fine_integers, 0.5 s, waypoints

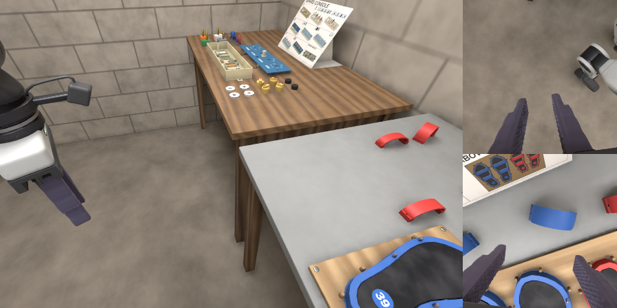R 319 -501 113, 0 0 -100, -100 -5 0, 98. L 299 340 114, 0 -1 -100, -60 -80 1, 35. Base. Camera 151 22 439, 72 20 -66, 26 -96 0
31872,-50126,11259,-22703,21668,27,9804,29914,34002,11417,29712,-9951,-13,3540,0,0,0

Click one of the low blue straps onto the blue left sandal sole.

24876,-62416,10259,-19931,24332,70,9804,29933,33988,11424,29739,-9973,140,3539,2,-1,-1
